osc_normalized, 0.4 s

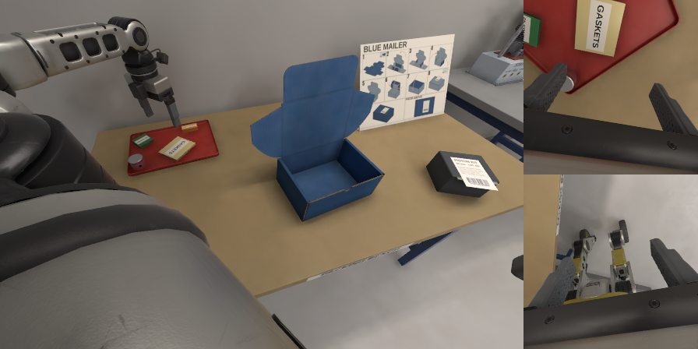R 320 -139 312, -1 0 -100, -1 -100 0, 91. L 292 630 167, 0 -1 -100, 24 -97 0, 100. Base. Head 43 49. Camera 97 53 522, 48 45 -75, 68 -73 0

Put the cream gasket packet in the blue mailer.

[0.000, 0.000, 0.000, 0.000, 0.000, 0.000, -0.65, -0.010, 0.171, -0.340, 0.001, -0.004, 0.031, -0.89, 0.000, 0.000, 0.000, 0.000, 0.000]
